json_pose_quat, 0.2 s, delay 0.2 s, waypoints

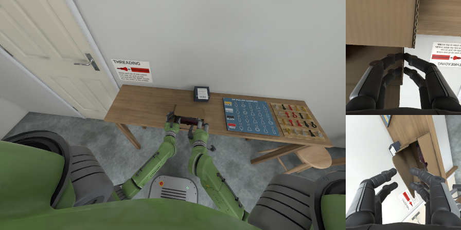R 411 -83 195, 89 -2 -46, -41 42 -81, 26, tips 18 -21 146, 18 21 147, -18 21 146, -18 -21 146. L 524 57 107, 99 0 -16, 0 100 -3, 0, tips 18 6 146, 18 -7 146, -18 -8 146, -18 5 146. Base. Camera 100 8 748, 55 7 -83, 13 -99 0
{"right": {"position": [0.411, -0.083, 0.195], "rotation": [0.434, -0.455, 0.723, -0.285], "gripper": 0.026, "thumb": [0.018, -0.021, 0.146], "index": [0.018, 0.021, 0.147], "middle": [-0.018, 0.021, 0.146], "ring": [-0.018, -0.021, 0.146]}, "left": {"position": [0.524, 0.057, 0.107], "rotation": [0.649, -0.009, 0.761, -0.010], "gripper": 0.000, "thumb": [0.018, 0.006, 0.146], "index": [0.018, -0.007, 0.146], "middle": [-0.018, -0.008, 0.146], "ring": [-0.018, 0.005, 0.146]}, "base": [0.000, 0.000, 0.000]}

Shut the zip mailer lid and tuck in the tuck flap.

{"right": {"position": [0.427, -0.064, 0.198], "rotation": [0.369, -0.559, 0.669, -0.322], "index": [0.018, 0.021, 0.146]}, "left": {"rotation": [0.649, -0.010, 0.760, -0.011], "thumb": [0.018, -0.010, 0.138], "index": [0.018, 0.013, 0.136], "middle": [-0.018, 0.009, 0.137], "ring": [-0.018, -0.011, 0.137]}, "base": [0.000, 0.001, 0.000]}
